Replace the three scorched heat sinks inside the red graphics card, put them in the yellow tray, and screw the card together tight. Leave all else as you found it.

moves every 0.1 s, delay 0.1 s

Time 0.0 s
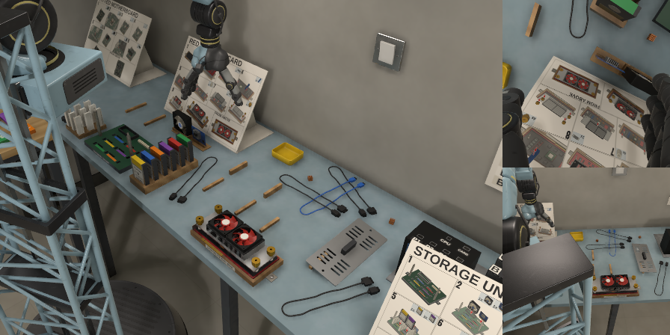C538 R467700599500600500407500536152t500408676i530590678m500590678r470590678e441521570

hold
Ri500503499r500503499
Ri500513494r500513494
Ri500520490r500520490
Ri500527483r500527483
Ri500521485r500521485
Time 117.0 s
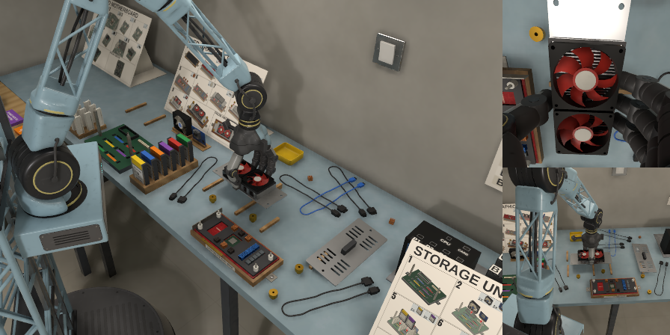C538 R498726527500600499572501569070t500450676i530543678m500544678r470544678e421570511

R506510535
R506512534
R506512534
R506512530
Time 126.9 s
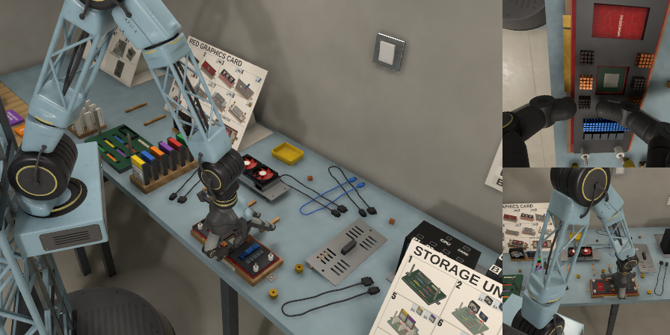C538 R486742467505600505571493570020t500477658i530625657m500521660r470623658e431570482

Rt500504500m500495500
Rt500503500m500495500
Rt500503500m500495500
Rt500504500m500495500
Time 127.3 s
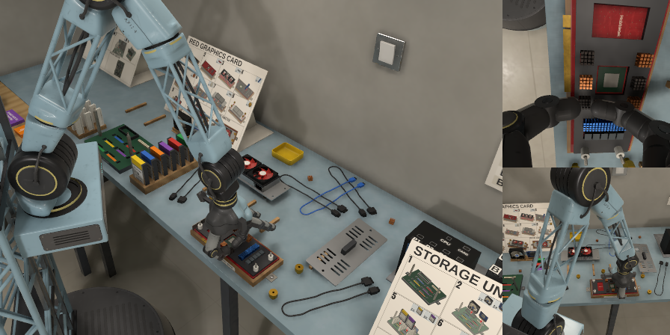C538 R486742467505600505571493570008t500482658i530625657m500514660r470623658e431570482

Rt500501500m500499500
Rt500501499i500498501m500497498r500500499
Rt500501498i500495505m500496497r500497503
R500499500t500503498i500493506m500495497r500495504
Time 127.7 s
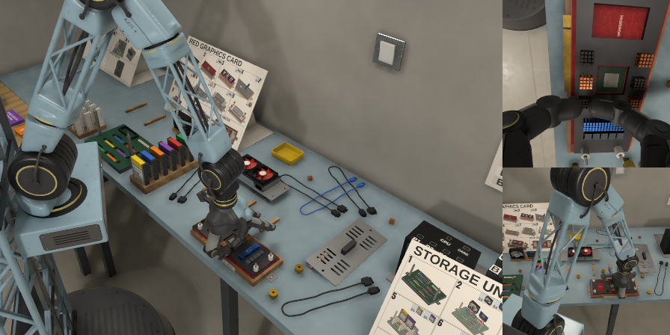C538 R486742467505600505571493570006t500483659i530624657m500513661r470623659e431570482

R500495500i500492506r500496503
R501491502500501500500i500492506r500496503
R502488506500502500500i500492506r500494504
R505488516500505500500i500492505r500494504
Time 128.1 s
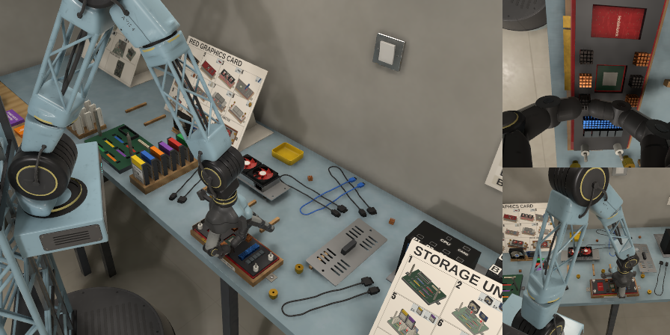C538 R486740467505600505572493569007t500483658i530615665m500512660r470617664e429569482

R509489529500509501500r500494504
R513490541501513502500i500496502r500494504
R516490548502515502500
R517489550502515501500i500498501r500496502
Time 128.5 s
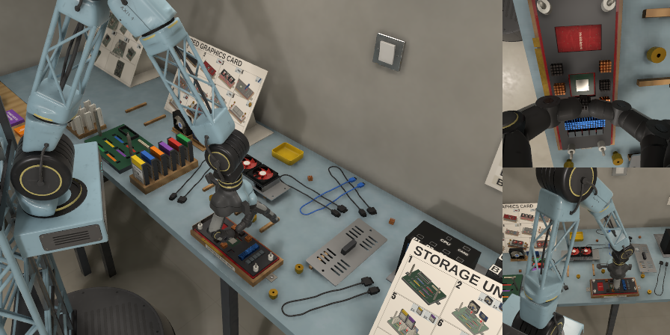C538 R490735478505600505580493560007t500483658i530607670m500512660r470609669e425568490

R516489551502515501500e495502530
R516489551502515501500
R517489551502516501500
R517488550502516501500
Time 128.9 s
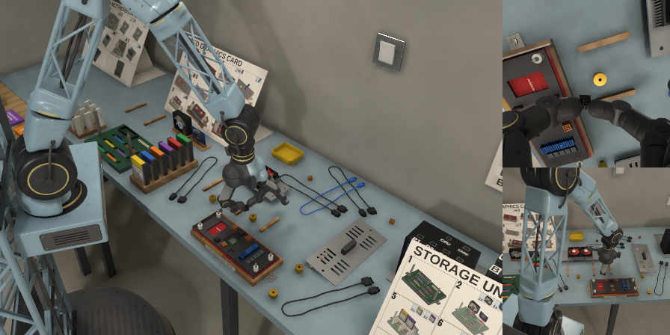C538 R498730502504600506593494537006t500483658i530605671m500512660r470605671e423570505

R516489551503516501500
R516490551503515501500
R516492551503515501500
R517495551503516500500
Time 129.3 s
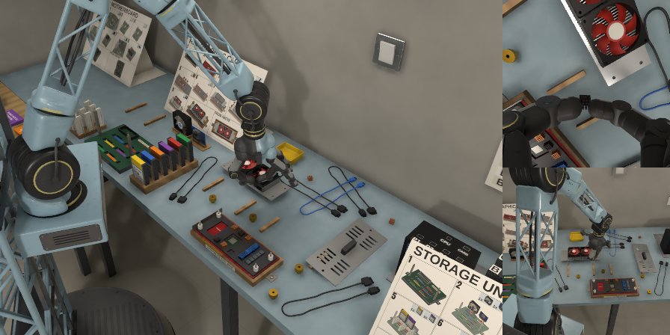C538 R504726521504600508598495517006t500483658i530605671m500512660r470605671e422571513

R517498551503516500500
R517501551503516500500
R516505551503516500500e507514524
R516509551502515499500e512514518
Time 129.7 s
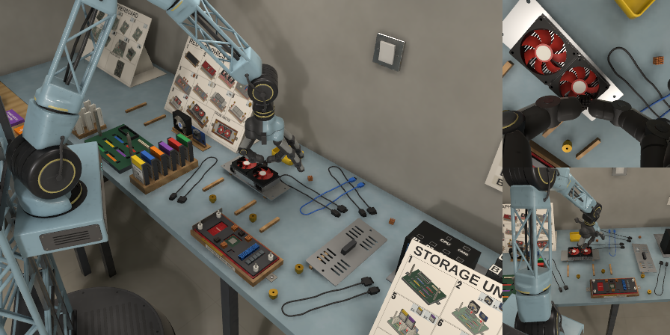C538 R512725546505599510599496490006t500483658i530605671m500512660r470605671e425578527

R516511550503515499500e514516517
R516514550503515499500e515518519
R515518549503515499500e516520519
R515518546503514499500e517520517
